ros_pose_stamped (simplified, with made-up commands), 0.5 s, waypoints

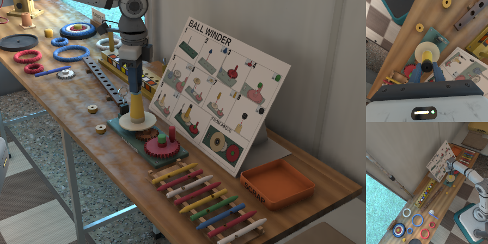R 569 43 155, -1 0 -100, 37 93 -1, 29. Base. Camera 536 -1147 745, 11 85 -51, 99 -13 0
pose: {position: {x: 0.5685, y: 0.0429, z: 0.1547}, orientation: {x: -0.187, y: -0.982, z: 0.003, w: 0.006}}
gripper: {position: 0.0290}
base: {forward: 0.0000, left: 0.0000, turn_left: 0.000}

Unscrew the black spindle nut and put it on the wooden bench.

pose: {position: {x: 0.5677, y: 0.0422, z: 0.1547}, orientation: {x: 0.356, y: -0.935, z: -0.003, w: 0.008}}
gripper: {position: 0.0230}
base: {forward: 0.0002, left: 0.0000, turn_left: 0.000}
